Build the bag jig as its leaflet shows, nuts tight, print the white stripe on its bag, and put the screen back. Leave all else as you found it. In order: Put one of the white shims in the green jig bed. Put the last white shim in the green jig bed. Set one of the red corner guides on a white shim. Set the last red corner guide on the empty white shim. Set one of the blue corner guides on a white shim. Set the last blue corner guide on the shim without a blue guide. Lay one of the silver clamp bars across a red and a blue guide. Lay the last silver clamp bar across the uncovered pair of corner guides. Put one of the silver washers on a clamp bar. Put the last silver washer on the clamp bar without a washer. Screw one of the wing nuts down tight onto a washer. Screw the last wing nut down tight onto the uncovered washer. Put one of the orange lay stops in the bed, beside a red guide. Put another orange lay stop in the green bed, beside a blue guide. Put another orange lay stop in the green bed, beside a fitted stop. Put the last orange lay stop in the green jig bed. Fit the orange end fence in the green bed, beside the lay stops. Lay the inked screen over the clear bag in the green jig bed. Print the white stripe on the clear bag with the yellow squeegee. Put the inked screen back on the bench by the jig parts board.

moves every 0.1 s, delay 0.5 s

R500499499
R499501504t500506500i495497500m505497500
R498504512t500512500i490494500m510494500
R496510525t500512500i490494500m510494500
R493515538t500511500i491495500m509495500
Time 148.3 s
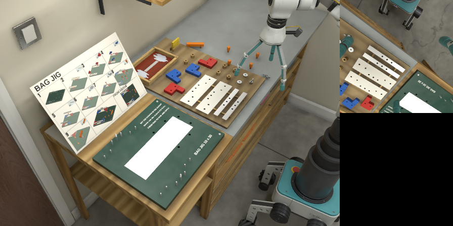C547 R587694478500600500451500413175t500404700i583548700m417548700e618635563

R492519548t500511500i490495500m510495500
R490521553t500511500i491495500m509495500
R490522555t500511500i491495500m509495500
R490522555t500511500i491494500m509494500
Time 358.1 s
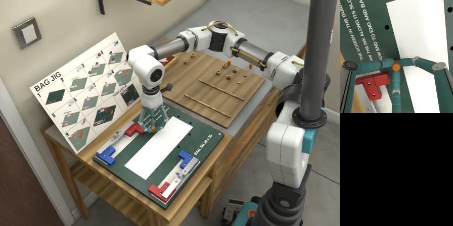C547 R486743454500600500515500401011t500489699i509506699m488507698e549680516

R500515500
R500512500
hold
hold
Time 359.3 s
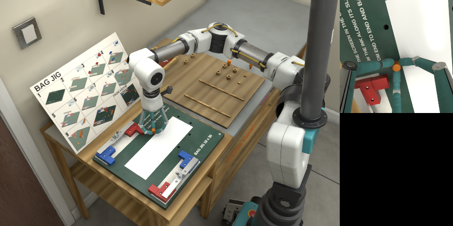C547 R486746454500600500515500401012t500489699i510506700m488508698e549682516

R501471499t500497500i503502500m498501500
R504466501m500500501
R517468512t500498500m499500501
R532475526i501501500
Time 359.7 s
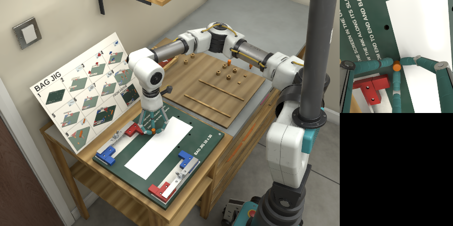C547 R486745455500600500515500401019t500485699i513507699m486509698e549681516

R547484541
R555493549e559499543
R559498552e566503542
R560499552
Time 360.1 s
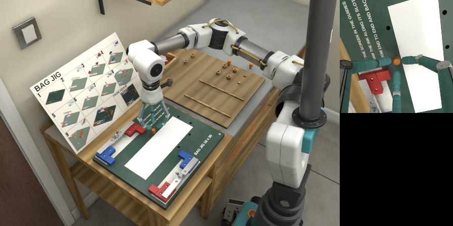C547 R487735456500600500515500401024t500481699i516509699m484510699e550676517

R560499551
R560499552
R560499552
R560499552
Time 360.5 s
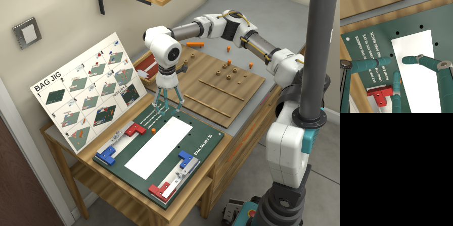C547 R502731469499600500515500401026t500481699i516510699m484510699e563675527

R560498551
R560498551
R560499551
R560499552
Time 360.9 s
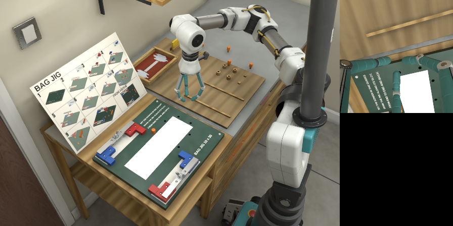C547 R525731490499600500515500401026t500481699i517510699m484510699e595678541

R560499552
R560498552
R560498552
R559498552
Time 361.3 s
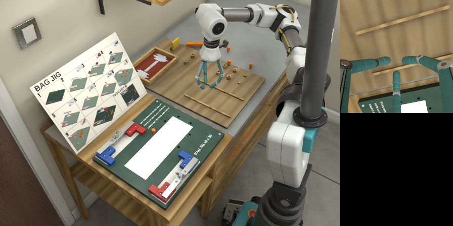C547 R546731508499600500515500401026t500481699i517510699m484510699e625680544

R559499552
R559499552e553502471
R559499551e546505472
R556500548
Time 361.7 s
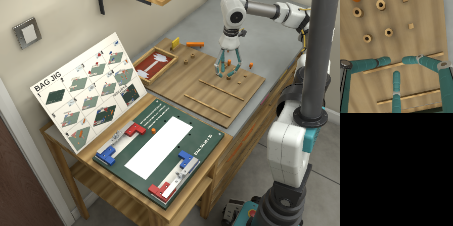C547 R564731524499600499515500401026t500481699i517510699m484510699e646681540

R543505537
R529510523
R514509511
hold
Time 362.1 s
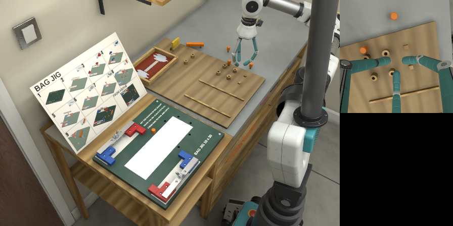C547 R587731545500600499515499401026t500481699i517510699m484510699e671682527

R501500500501500500500
hold
hold
R500498498
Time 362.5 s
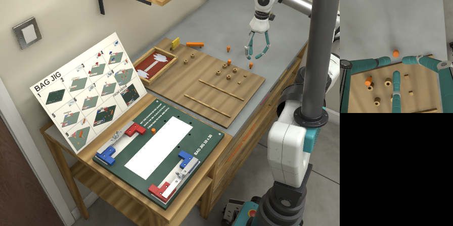C547 R599734556499600499515499401026t500481699i517510699m484510699e678683522

hold
hold
R499498498
hold
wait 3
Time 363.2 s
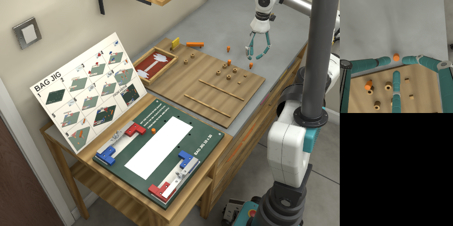C547 R599735556500600500515500401026t500481699i517510699m484510699e679683521

R501505499500499500500
R501512499
R501518499
R501519499500499500500
R500518499
R501516499
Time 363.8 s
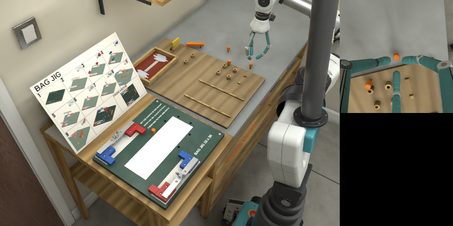C547 R599734556500600500515500401026t500481699i517510699m484510699e679683522

R500513499
R501510498
R500506498
hold
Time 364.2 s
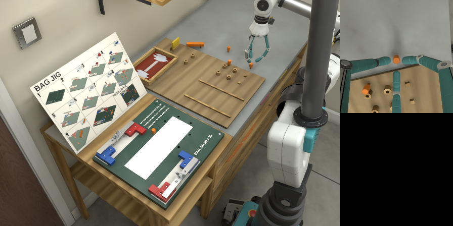C547 R599741556500600500517500401026t500481699i517510699m484510699e680682521

hold
R500498499
hold
hold
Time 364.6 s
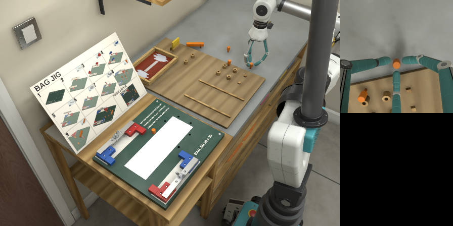C547 R599746556500600500517500401026t500481699i517510699m484510699e681682520

hold
hold
R500499499
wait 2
Rt500504500i496498500m504498500
hold
Ri496498500m504497500
Rt500504500i496498500m504497500
Ri496498500
Rt500504500i496497500m504498500
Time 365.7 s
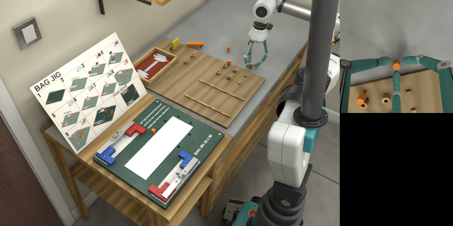C547 R599746556500600500517500401025t500481699i516510699m484510699e681682520

Rt500501500i497498499m504498499
Rt500505498i492495496m509495496
Rt500510496i487492494m514492494
hold
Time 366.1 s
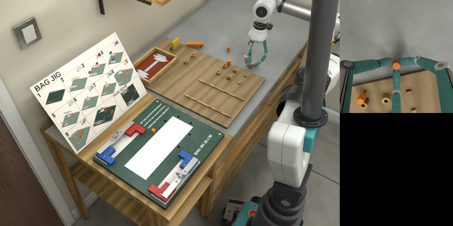C547 R599746556500600500517500401014t500486699i511507699m489507699e681682520

R501494499
R501486499
R500478499m512492495
R500474498
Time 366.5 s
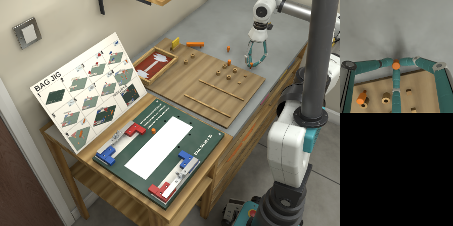C547 R599746556500600500517500401012t500487699i510506699m490506699e681682520

R500472498e495502504
R501471498e494504505
R498470495
R493468489
